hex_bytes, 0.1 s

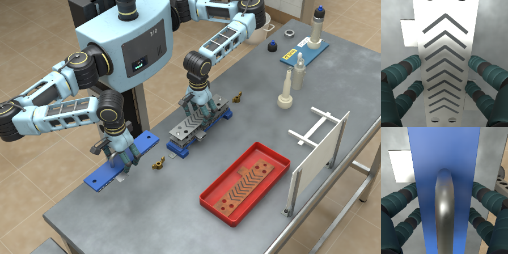R -248 1021 863, 0 100 0, -75 0 66, 51, tips 18 -33 130, 19 34 131, -19 34 131, -19 -33 131. L -18 1079 1104, 0 100 0, -75 0 66, 52, tips 18 34 131, 19 -34 131, -19 -34 131, -19 34 131. Base. Camera 1162, -3 72 70, 100 5 0

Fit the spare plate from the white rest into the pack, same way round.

800800800800800800ADB800800800800800800800800800800800800802802820800800800AB7800800800800800800800800800800800800800800800
